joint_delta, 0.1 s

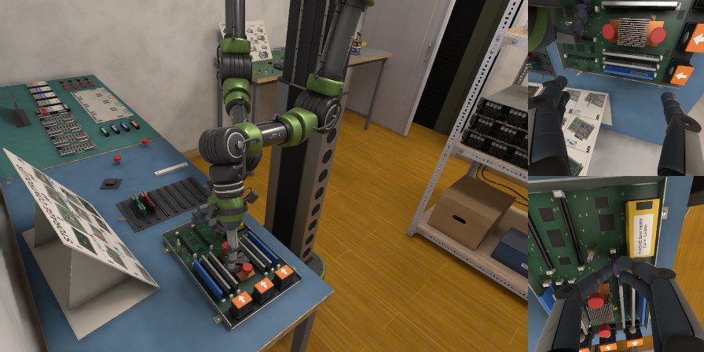R joints -52 20 58 -32 -62 -111, 431 165 53, -10 1 -99, -99 10 10, 6, tips 0 -12 145, 12 11 146, -12 11 146. L joints 3 8 93 -24 -88 -99, 547 255 153, 11 -27 -96, 14 96 -25, 126, tips 0 75 145, 12 -74 147, -12 -74 146. Torso joints 827. Base. Camera 872 680 702, -62 -55 -57, -70 71 7

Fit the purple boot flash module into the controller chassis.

R514464607516448447509t500493500i500507500m500507500 L499499501500499501500t500499500i500500500m500500500 B500500500
